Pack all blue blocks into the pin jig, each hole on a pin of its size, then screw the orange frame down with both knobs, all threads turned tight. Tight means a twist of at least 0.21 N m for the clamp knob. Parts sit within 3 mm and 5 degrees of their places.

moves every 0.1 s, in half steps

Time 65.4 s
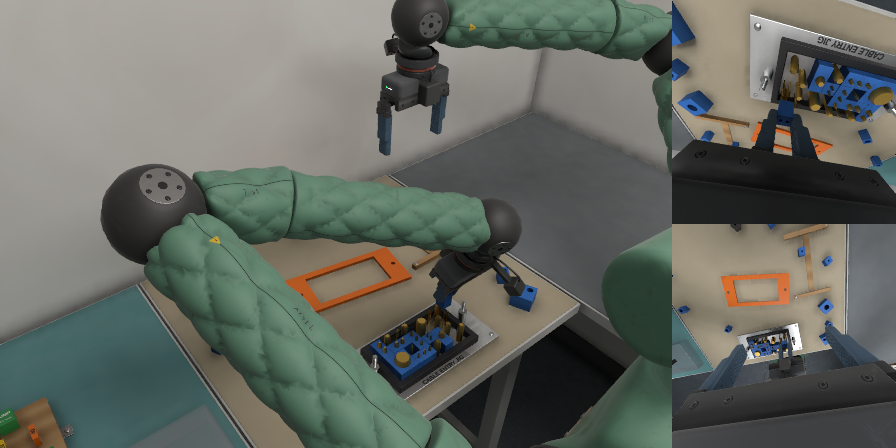C538 R531632477500600500580500559110e651599503 L547693442480594528419500441020e446602384

L512506488
hold
L501498498
hold
L501498498
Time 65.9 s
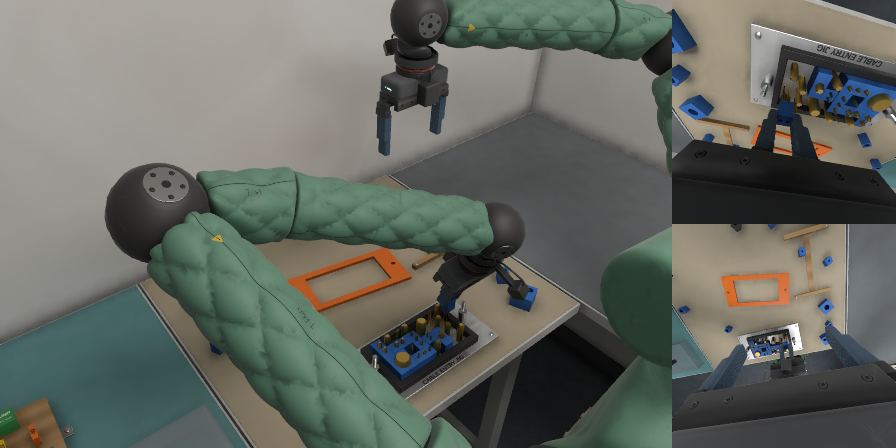C538 R530632477500600500580500559110e651599503 L547694441480594527419500441020e447602385

L501504498
L499512497
L499518497
L500518496
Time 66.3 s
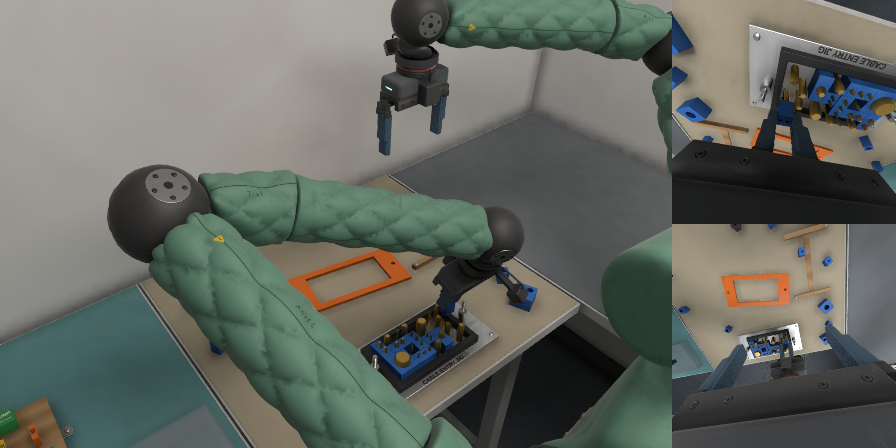C538 R530632477500600500580500559110e651599503 L547697442480594527419500441020e447604387

L502518496
L501516498
L501508498
hold
